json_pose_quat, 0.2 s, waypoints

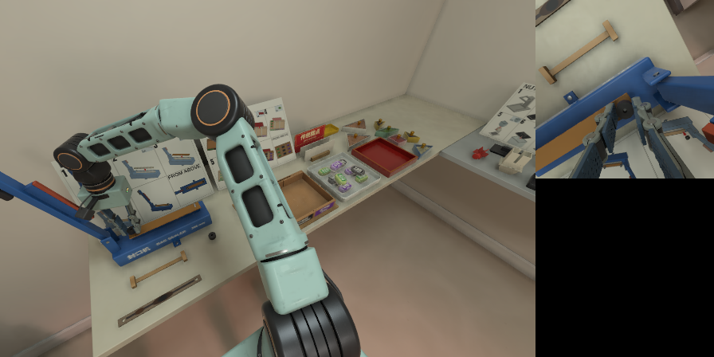R 548 237 108, 0 3 -100, 30 95 3, 25. Base. Camera -10 90 674, 62 -40 -68, -54 -84 0
{"arm": {"position": [0.548, 0.237, 0.108], "rotation": [0.000, 0.153, 0.988, 0.016], "gripper": 0.025}, "base": [0.000, 0.000, 0.000]}

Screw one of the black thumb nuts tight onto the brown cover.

{"arm": {"position": [0.549, 0.236, 0.108], "rotation": [-0.006, 0.404, 0.915, 0.014], "gripper": 0.000}}
